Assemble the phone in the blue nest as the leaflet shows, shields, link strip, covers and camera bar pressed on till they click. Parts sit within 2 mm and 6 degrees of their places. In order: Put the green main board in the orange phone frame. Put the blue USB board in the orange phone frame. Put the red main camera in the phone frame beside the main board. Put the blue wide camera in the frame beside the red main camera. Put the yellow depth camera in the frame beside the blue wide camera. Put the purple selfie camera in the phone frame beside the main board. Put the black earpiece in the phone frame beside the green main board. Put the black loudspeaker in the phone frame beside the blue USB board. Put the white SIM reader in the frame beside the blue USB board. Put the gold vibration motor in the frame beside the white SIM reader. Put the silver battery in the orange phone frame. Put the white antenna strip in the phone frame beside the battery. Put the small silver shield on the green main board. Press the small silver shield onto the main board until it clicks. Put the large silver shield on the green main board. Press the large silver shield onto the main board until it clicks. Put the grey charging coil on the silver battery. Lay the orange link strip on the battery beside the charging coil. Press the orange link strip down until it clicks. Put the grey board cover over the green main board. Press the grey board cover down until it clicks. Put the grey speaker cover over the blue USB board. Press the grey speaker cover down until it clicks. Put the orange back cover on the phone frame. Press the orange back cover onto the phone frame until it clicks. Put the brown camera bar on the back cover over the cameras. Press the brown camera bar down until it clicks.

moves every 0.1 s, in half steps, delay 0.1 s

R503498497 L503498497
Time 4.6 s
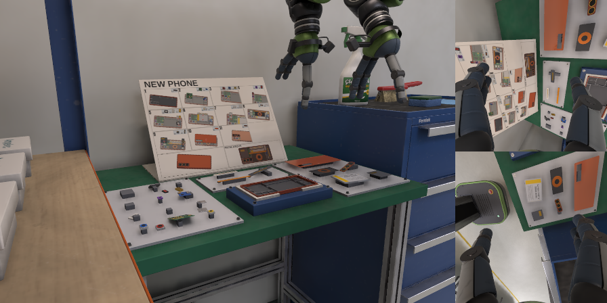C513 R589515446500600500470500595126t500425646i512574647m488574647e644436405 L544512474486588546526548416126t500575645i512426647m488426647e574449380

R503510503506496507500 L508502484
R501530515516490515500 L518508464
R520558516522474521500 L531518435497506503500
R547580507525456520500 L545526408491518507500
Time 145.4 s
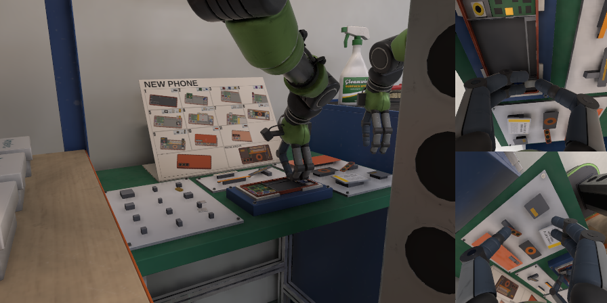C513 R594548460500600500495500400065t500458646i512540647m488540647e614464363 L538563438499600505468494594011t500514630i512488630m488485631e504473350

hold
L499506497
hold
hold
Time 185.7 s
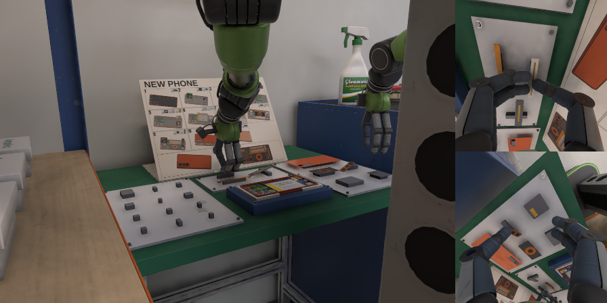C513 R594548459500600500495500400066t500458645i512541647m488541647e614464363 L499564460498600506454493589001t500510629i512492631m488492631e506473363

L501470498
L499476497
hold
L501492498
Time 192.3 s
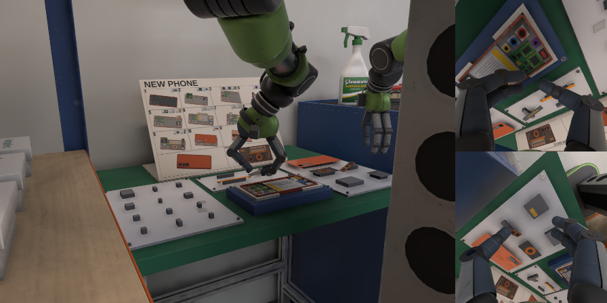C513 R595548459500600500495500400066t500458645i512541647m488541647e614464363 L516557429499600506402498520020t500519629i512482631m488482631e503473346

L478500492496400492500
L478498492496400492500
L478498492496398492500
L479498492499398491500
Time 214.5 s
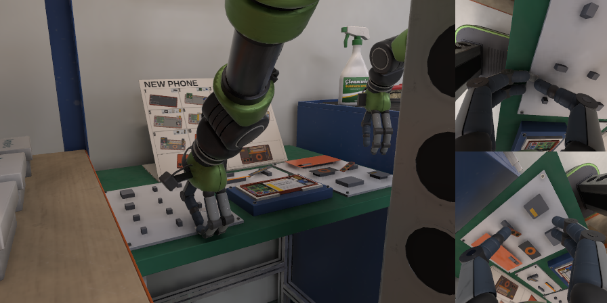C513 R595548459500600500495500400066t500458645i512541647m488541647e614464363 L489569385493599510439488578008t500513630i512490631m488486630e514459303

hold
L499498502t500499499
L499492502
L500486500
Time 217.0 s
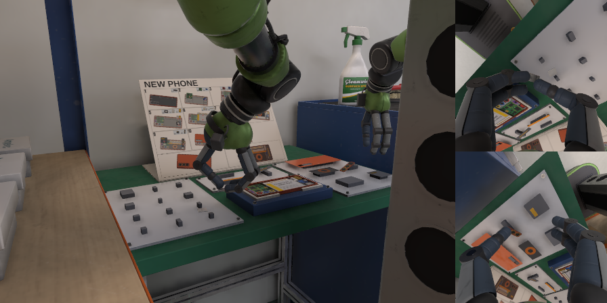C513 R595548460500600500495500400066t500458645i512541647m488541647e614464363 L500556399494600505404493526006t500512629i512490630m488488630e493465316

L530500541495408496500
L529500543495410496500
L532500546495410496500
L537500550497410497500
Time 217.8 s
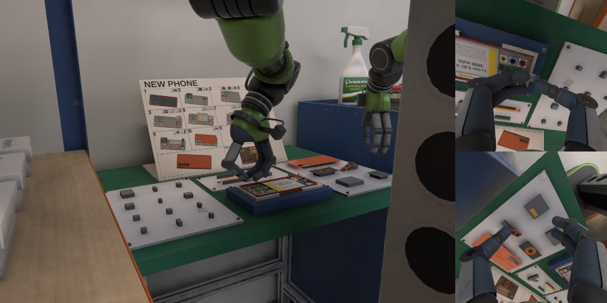C513 R595548460500600500495500400066t500458645i512541647m488541647e614464363 L512557415496600500423497436006t500512629i512490630m488488630e504473347

L524518533
L513518518
L504514506498500499500
L502510501
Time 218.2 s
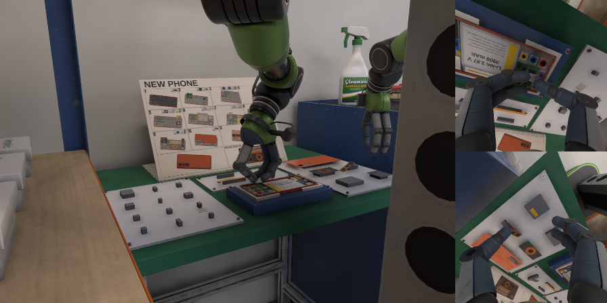C513 R595548460500600500495500400066t500458645i512541647m488541647e614464363 L516560421496600497427495432006t500512629i512490630m488488630e507473357

L501506498
hold
hold
hold
hold
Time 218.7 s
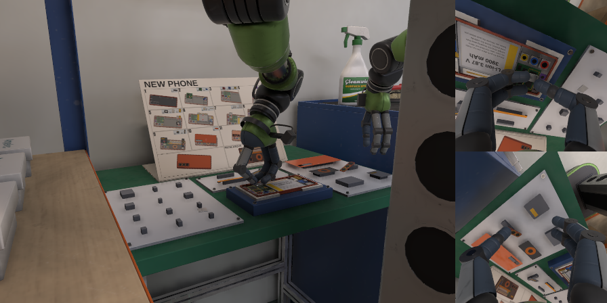C513 R595548460500600500495500400066t500458645i512541647m488541647e614464363 L516561421496600497427495432006t500512629i512490630m488488630e508473358

hold
hold
L499498497
hold
hold
L501500498
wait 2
L498504499
L498508499501498498500
L498512499
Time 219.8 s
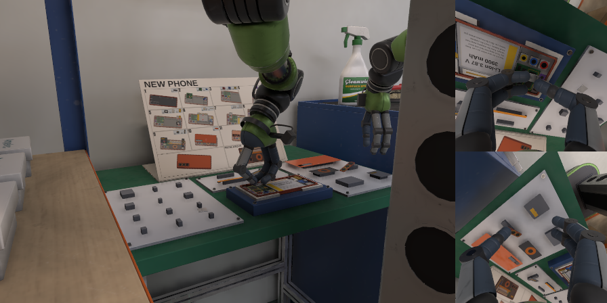C513 R595548460500600500495500400066t500458645i512541647m488541647e614464363 L516561420496600497427495432006t500512629i512490630m488488630e507473358

L499512497
L499510497
hold
hold
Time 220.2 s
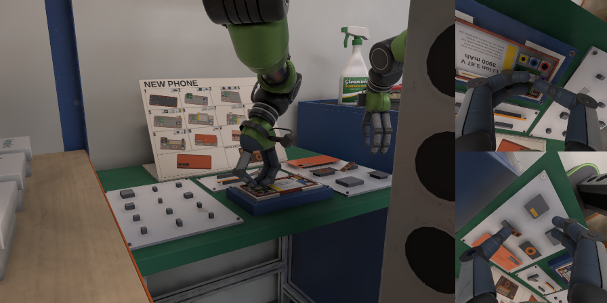C513 R595548460500600500495500400066t500458645i512541647m488541647e614464363 L516563420497600497428496431006t500512629i512490630m488488630e508473359

hold
Li500502500
Lt500501500i500499500m500498501
Lt500505500i500494500m500495501
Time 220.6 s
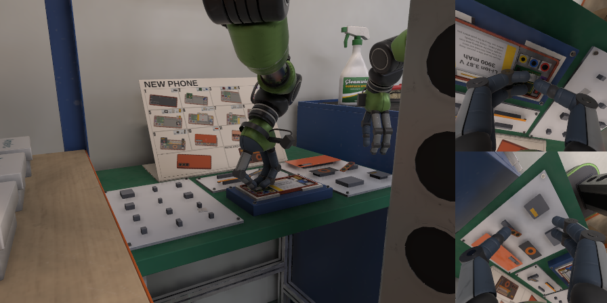C513 R595548460500600500495500400066t500458645i512541647m488541647e614464363 L516563420497600497428496431006t500512629i512490630m488488630e508473359

Lt500507500i500491500m500493501
Lt500507500
hold
hold
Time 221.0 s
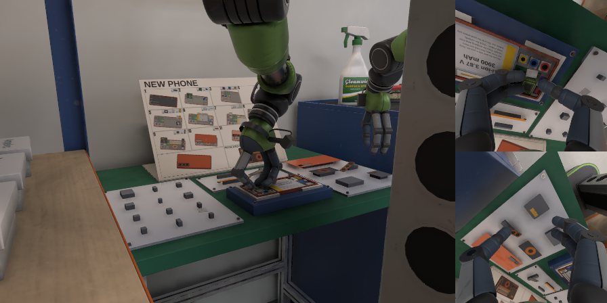C513 R595548460500600500495500400066t500458645i512541647m488541647e614464363 L516563420497600497428496431020t500519629i512482630m488482631e508473359

Lm500499500
hold
L500496500
L500492500
L501482498
L501476498
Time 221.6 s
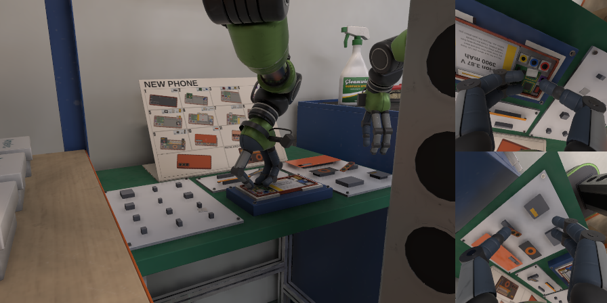C513 R595548460500600500495500400066t500458645i512541647m488541647e614464363 L516563420497600497428496431022t500521629i512481630m488481631e508473359

L501474498
L500474500
L500480500
hold
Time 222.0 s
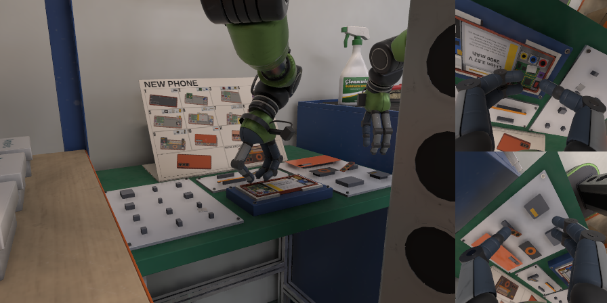C513 R595548460500600500495500400066t500458645i512541647m488541647e614464363 L516558420497600497428496431023t500521629i512481630m488481631e507473357

L499494497
hold
hold
hold
L508504501506500496500
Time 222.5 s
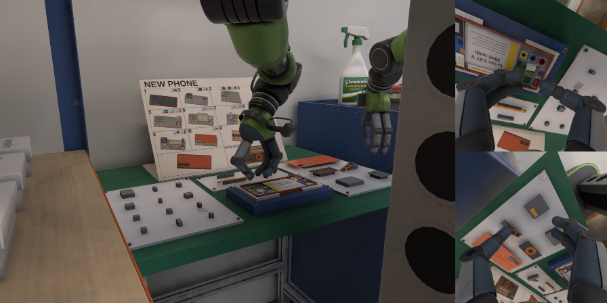C513 R595548460500600500495500400066t500458645i512541647m488541647e614464363 L516557420497600497428496431023t500521629i512481630m488481631e507473356

L515508501510500491500
L517510500514500486500
L515510499514500486500
L519510501516500485500
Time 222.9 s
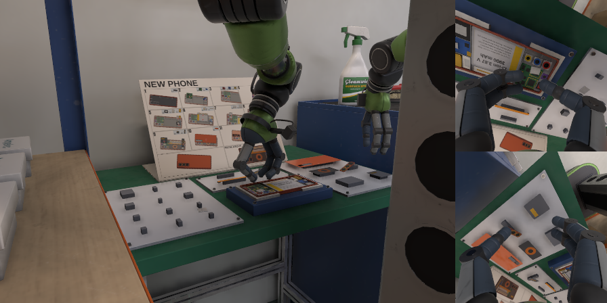C513 R595548460500600500495500400066t500458645i512541647m488541647e614464363 L518559421502600502428503431023t500521629i512481630m488481631e506473355

L520514503516500487500
L516516502511500489500
L508518501
L503516499
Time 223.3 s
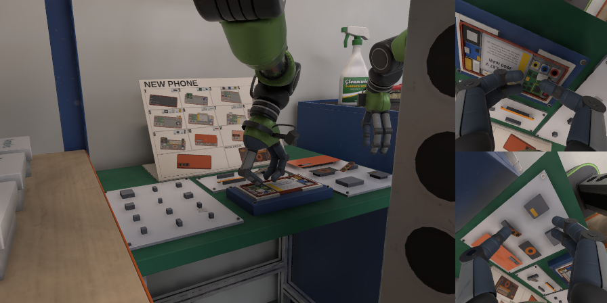C513 R595548460500600500495500400066t500458645i512541647m488541647e614464363 L521561421509599509428513432023t500521629i512481630m488481631e505473351

L501514498
hold
L500504500500502500500
L498502499500508500500t500500501
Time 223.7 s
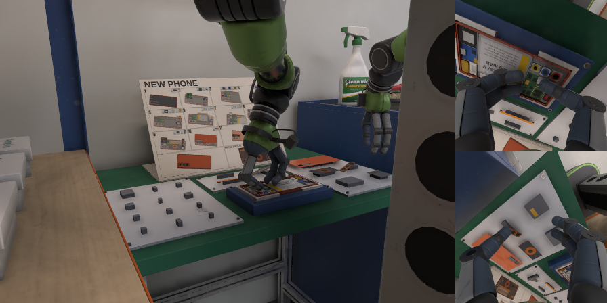C513 R595548460500600500495500400066t500458645i512541647m488541647e614464363 L521563421510599509428514432022t500520629i512481630m488481631e505473351

L496502500500514500500
L495502502502518501500
L494502504502518501500
L495502502500514500500t500502502
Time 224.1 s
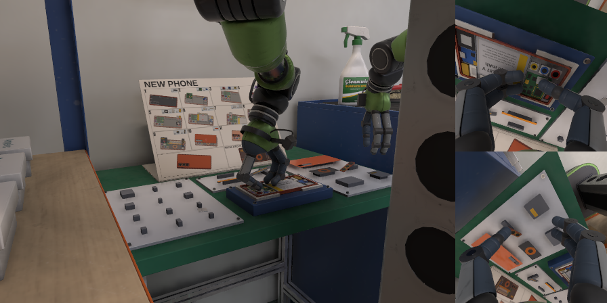C513 R595548460500600500495500400066t500458645i512541647m488541647e614464363 L520563422511599509423514437021t500519629i512481630m488481631e505473351

L497500501
L498494499500504500500
L496490499
L486480493
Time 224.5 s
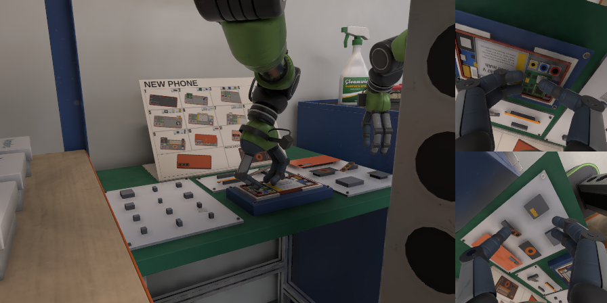C513 R595548460500600500495500400066t500458645i512541647m488541647e614464363 L520563422511599508421514441021t500519629i512481630m488481631e505473351

L474472488t500501500
L471472487t500500499
L473476488
L482484491t500499499
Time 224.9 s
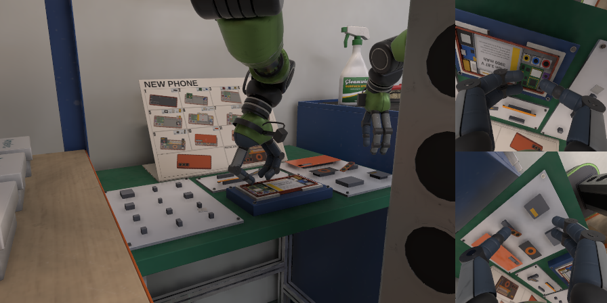C513 R595548460500600500495500400066t500458645i512541647m488541647e614464363 L516559421511599508420514441023t500521630i512481630m488481631e504473348

L489492496
hold
L498498499
hold
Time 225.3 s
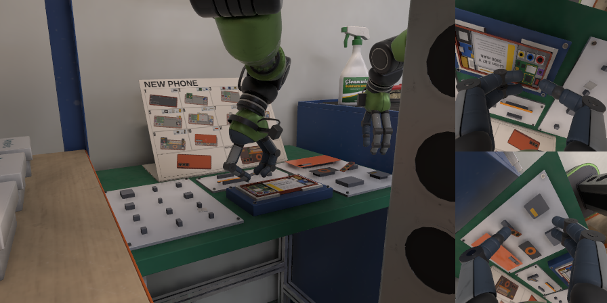C513 R595548460500600500495500400066t500458645i512541647m488541647e614464363 L514557420511599508420514441022t500520629i512481630m488481631e504473346

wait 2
L510504502505500493500
L519510505509500488500
L521510506512500485500
L519510505512500485500
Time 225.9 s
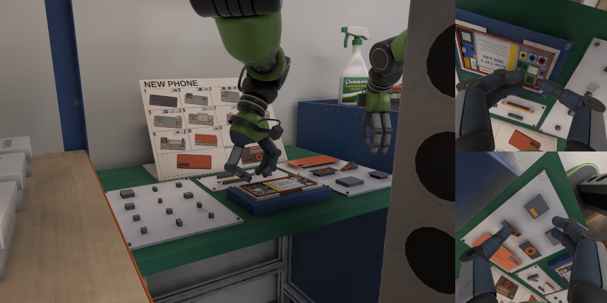C513 R595548460500600500495500400066t500458645i512541647m488541647e614464363 L516558420514599510421517441022t500520629i512481630m488481631e504473345

L519508505512500485500
L521510506509500486500
L517514506
L510518502
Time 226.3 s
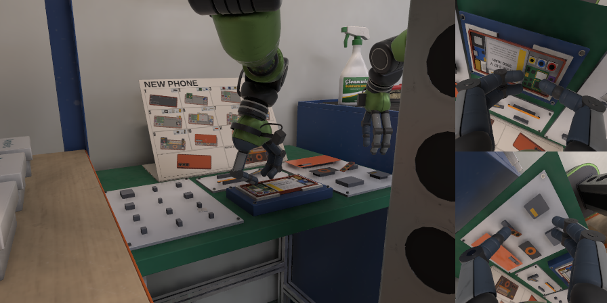C513 R595548460500600500495500400066t500458645i512541647m488541647e614464363 L519559422522596516423527443022t500520629i512481630m488481631e504473343

L504516501
L500514500
L500508500
hold
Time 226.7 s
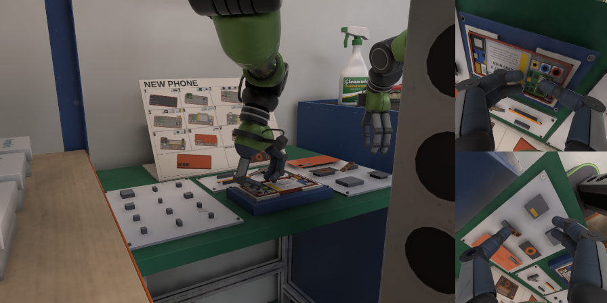C513 R595548460500600500495500400066t500458645i512541647m488541647e614464363 L521562422524596517423529443022t500520629i512481630m488481631e504473344

Lt500501501
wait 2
L502502501t500502502
L502508501
L500512500
L500518500
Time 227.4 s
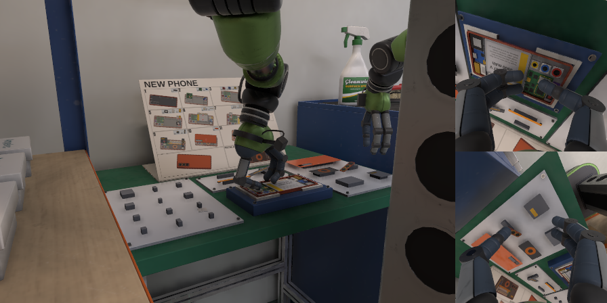C513 R595548460500600500495500400066t500458645i512541647m488541647e614464363 L521562422523596517423529443021t500519629i512481630m488481631e504473344

L500522500t500503503
L502520501
L502514501t500506505
L504506501t500507506
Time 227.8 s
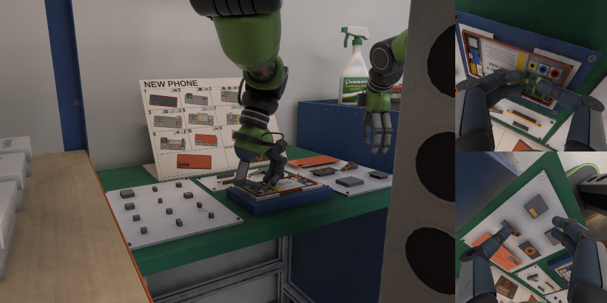C513 R595548459500600500495500400066t500458645i512541647m488541647e614464363 L520564422523596517423529443018t500516626i512481630m488481631e504473345

L504496501t500509507
L504490501t500509507
L500484500t500509506
L488478493
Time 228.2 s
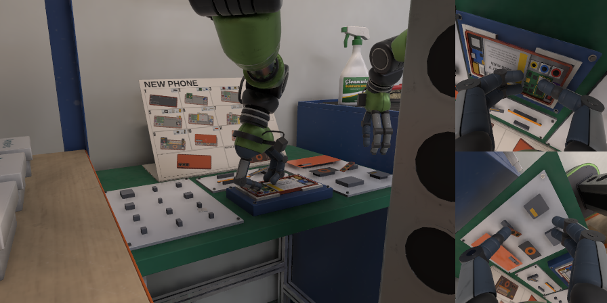C513 R595548459500600500495500400066t500458645i512541647m488541647e614464363 L521562422523596517423529443021t500519629i512481630m488481631e504473344

L473472486
L468470484t500500499
L470474484t500496497
L480484490t500495496
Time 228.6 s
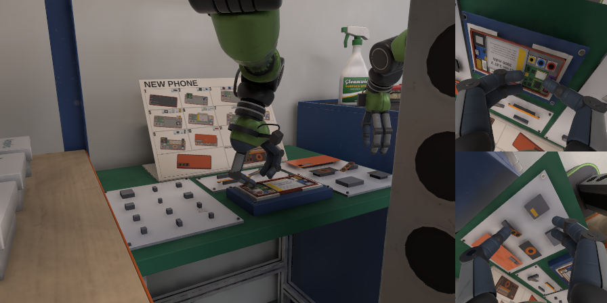C513 R595548460500600500495500400066t500458645i512541647m488541647e614464363 L518558421524596517423529443028t500526633i512481630m488481631e504473341

hold
L496498499t500498499
hold
hold
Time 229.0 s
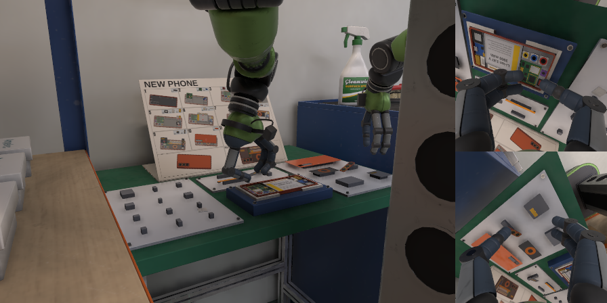C513 R595548460500600500495500400066t500458645i512541647m488541647e614464363 L515556420524596517423529443023t500521630i512481630m488481631e504472339

L477500487500502504500
L453502476496508511500
L429502467487522529500
L416504462479534545500
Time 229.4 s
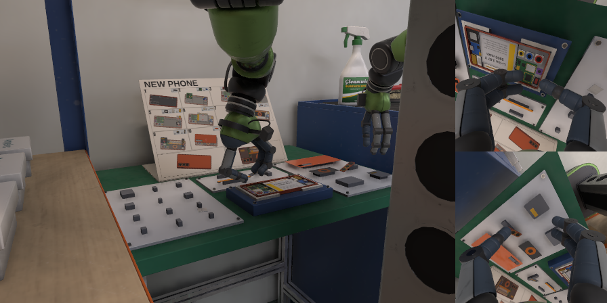C513 R595548460500600500495500400066t500458645i512541647m488541647e614464363 L512557418522596516422527444023t500521630i512481630m488481631e504472337

L408506459474542552500
L408508459473540550500
L420512464478528535500
L435514469488516521500
